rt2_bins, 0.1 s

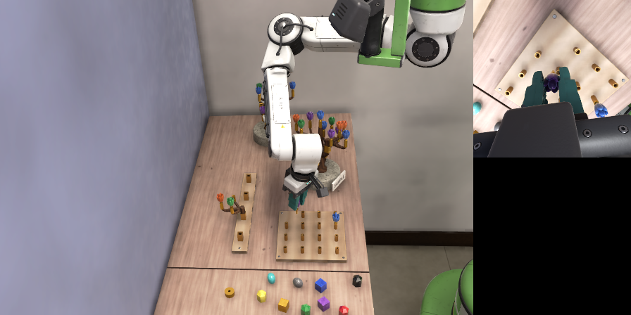R 621 227 115, 18 -8 -98, -39 -92 0, 20. Base. Camera 246 1300 1149, 37 -71 -60, -92 -39 -10

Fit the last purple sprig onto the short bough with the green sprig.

0 144 128 132 128 128 128 255 128 128 128
